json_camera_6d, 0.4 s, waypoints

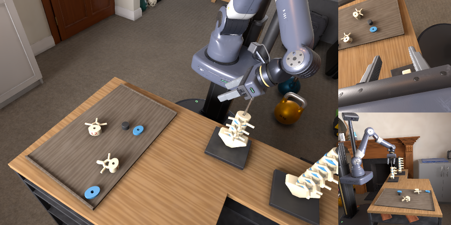R 181 -67 721, -64 25 73, 48 -61 63, 61. Base. Camera 716, 9 -68 -73
{"arm": {"position": [0.181, -0.067, 0.721], "rotation": [-0.602, -0.752, -0.269, 0.480, -0.609, 0.631], "gripper": 0.061}, "base": [0.000, 0.000, 0.000]}

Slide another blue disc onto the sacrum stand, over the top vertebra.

{"arm": {"position": [0.046, -0.071, 0.752], "rotation": [-0.606, -0.778, -0.168, 0.557, -0.565, 0.609], "gripper": 0.061}, "base": [0.000, 0.000, 0.000]}
